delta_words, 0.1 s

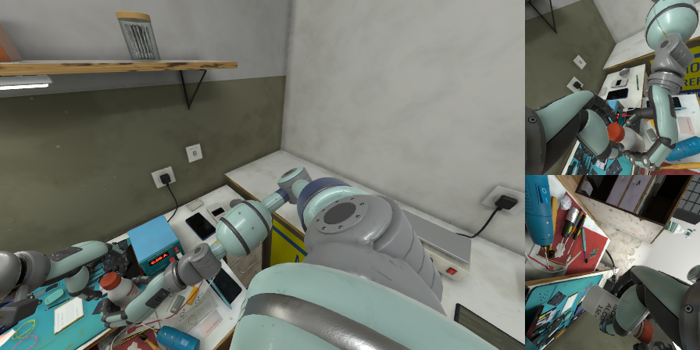R -330 487 189, -92 27 30, -26 17 -95, 41, tips 16 16 124, 21 73 125, 4 71 125, -12 69 122. L -336 412 190, 0 100 -1, -15 -1 -99, 40, tips 15 -19 124, 24 -74 125, 6 -74 125, -10 -40 66. Camera 653, 1 56 83, 100 -1 0

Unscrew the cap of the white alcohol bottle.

R right 0 close 15t501530493i499483496m500492498r500495499 L right 0 ccw 1 close 8t500495500i500504500m500505500r500500500
